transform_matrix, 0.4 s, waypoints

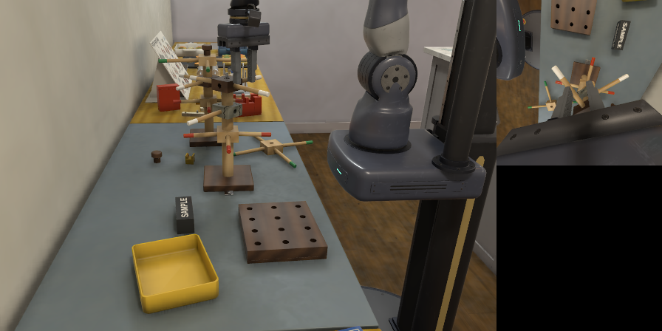R 397 1 1099, -1 2 -100, 88 48 0, 28. Base. Camera 462 1009 1323, -7 -91 -40, -100 7 1
matrix: -0.480 0.877 -0.013 0.397 0.877 0.480 0.021 0.001 0.024 -0.001 -1.000 1.099; gripper: 0.028
base: 0.000 0.000 0.000

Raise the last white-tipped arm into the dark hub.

matrix: -0.052 0.999 0.003 0.430 0.998 0.052 0.020 0.011 0.019 0.004 -1.000 1.100
